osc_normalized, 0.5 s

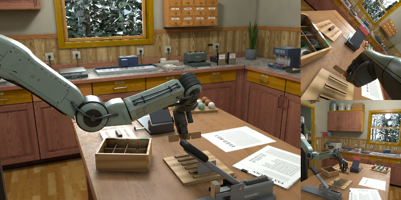R 486 537 113, 13 9 -99, -59 81 0, 0, tips 19 47 148, 30 64 150, 8 65 149, -13 50 70. Base. Camera 865 -515 574, -43 86 -27, 90 44 -2

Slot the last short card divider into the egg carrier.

[-0.259, -0.171, 0.067, 0.016, 0.010, -0.756, 0.99, 0.000, 0.000, 0.000, 0.000, 0.000, 0.000, 0.000, 0.000, 0.000, 0.000, 0.012, -0.009, 0.000, 0.000, 0.000]
